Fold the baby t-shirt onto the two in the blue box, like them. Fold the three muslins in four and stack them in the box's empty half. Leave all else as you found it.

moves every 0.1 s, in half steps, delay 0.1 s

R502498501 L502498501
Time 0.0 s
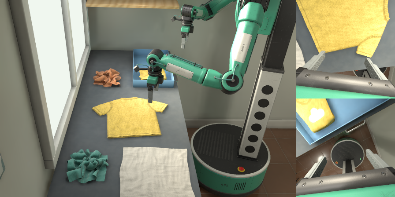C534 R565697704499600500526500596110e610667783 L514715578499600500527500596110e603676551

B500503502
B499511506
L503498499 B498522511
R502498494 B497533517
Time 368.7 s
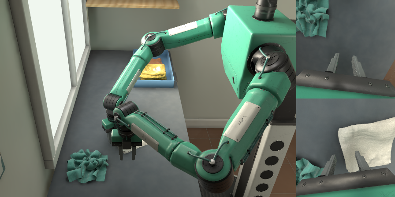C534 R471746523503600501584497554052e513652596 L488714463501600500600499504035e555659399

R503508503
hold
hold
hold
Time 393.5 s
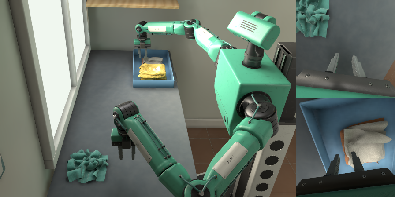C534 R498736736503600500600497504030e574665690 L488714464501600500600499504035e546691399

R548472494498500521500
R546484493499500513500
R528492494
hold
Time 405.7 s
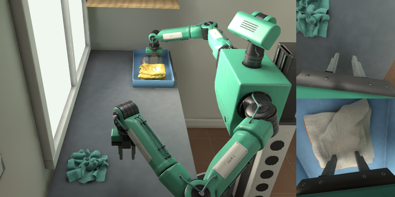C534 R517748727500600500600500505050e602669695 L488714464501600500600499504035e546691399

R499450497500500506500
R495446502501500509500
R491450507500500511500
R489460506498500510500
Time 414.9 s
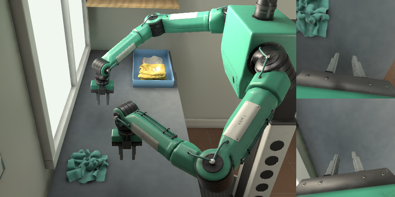C534 R450725566497600505600502506035e516638629 L488714464501600500600499504035e555659399

R513500369
R518498378498500499500
R523496388496500498500e494520415
R524494400
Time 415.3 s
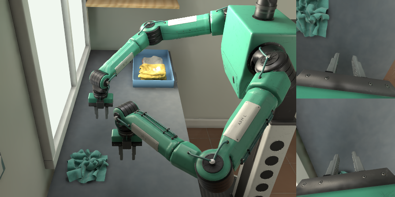C534 R453725538498600503600501505035e511641608 L488714463501600500600499504035e555659399

R525494413496502498500
R525494424
R522496438498500499500
R519496449
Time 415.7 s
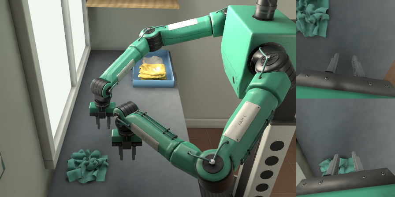C534 R458725519500600501600500504035e511644594 L488714463501600500600499504035e555659399

R515496465498500499500
R511496479
R508496492
hold
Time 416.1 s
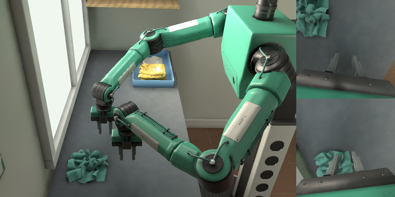C534 R461724512500600500600500504035e511644587 L488714463501600500600499504035e555659399

hold
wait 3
R502498505
R501498507
hold
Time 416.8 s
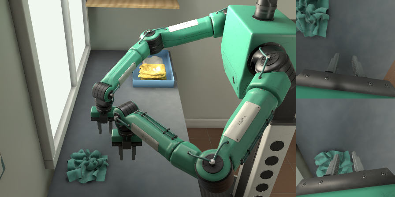C534 R461724512500600500600500504035e511644587 L488714463501600500600499504035e555659399

hold
hold
R503502497496500500483 L488506504502500501483
R503506493493500501500 L474514506506500500500
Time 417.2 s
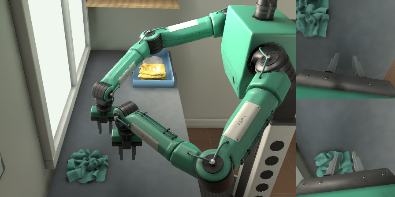C534 R461724512500600500600500504033e511644588 L488714463501600500600499504035e555659399

R503512488489500500500 L460522507510502502500
R502516486487500499500 L453526509510500502500
R502520484487500499500 L450530510511500500500
R504520484489500500482 L450532510513500501482
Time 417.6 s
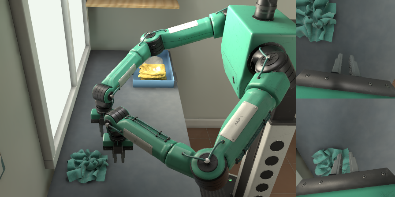C534 R461728509500600492600500504018e512647588 L478720465500600507600500504018e553662403

R503520482489502500500 L453534509512500503500
R503522482487500501500 L457536510512500503500
R502526484488500502500 L460540512510500502500
R502530486489500500500 L463544511508500501500
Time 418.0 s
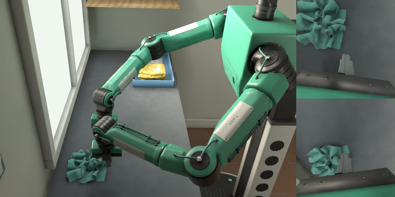C534 R461733505500599483600500504000e513651587 L468728466499599517600500504000e549665409

R503534482492500499500 L471548512508500501500
R502538484494500500500 L478552512506500500500
R502542486493500501500 L485554511506500502500
R498542488 L488552512
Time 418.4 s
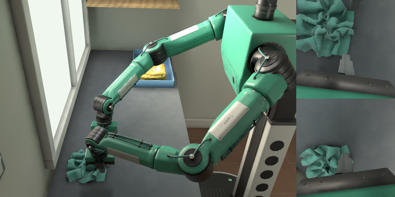C534 R461741501501597478600500504000e516657583 L461739469500597522600500504000e545670417

R499534493497500501500 L494544510502500501500
R500524494 L497532507
R502512501 L501514503
R504502502 L502502501
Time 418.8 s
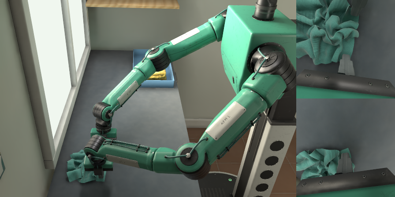C534 R460749499501597476600500504000e519661577 L459749470499597524600500504000e544674422

hold
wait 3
L503498503
R504498502 L503500503
R504500502
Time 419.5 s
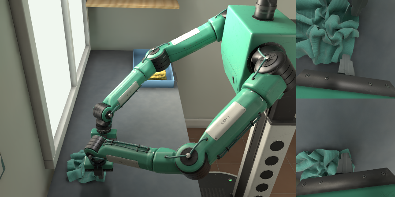C534 R460749499501597476600500504000e519661577 L460749470499597524600500504000e544674423

R502502501 L501502503
R502502501 L501502503
R504502502 L503502503
R504502502 L503502503
